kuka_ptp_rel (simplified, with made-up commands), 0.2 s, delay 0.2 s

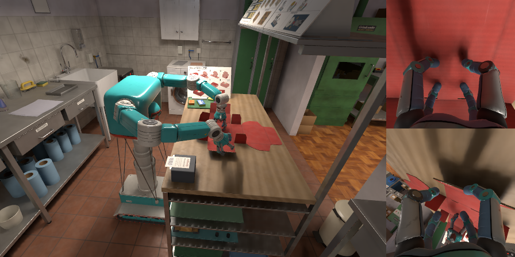R joints 83 71 -82 90 111 -41 -112, 597 -264 76, 42 49 -76, -77 64 -2, 60, tips 0 -37 123, 40 0 123, 0 37 123, -37 0 123. L joints 97 16 -87 48 -78 82 -84, 570 33 15, 1 1 -100, -69 -72 -1, 59, tips 0 36 123, 36 0 123, 0 -37 123, -37 0 123. Torso joints 375. Base. Camera 479 -1111 688, -7 85 -52, 100 10 3

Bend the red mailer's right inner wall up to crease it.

R: PTP_REL {A1 1.63, A2 -0.80, A3 0.02, A4 0.66, A5 -1.28, A6 -0.58, A7 2.93}
R: GRIP(59.6)
L: PTP_REL {A1 0.04, A2 0.02, A3 -0.01, A4 0.16, A5 -0.02, A6 -0.01, A7 0.15}
L: GRIP(63.0)
L: SET_ring({ring_x -0.5, ring_y 0.0, ring_z 1.0})
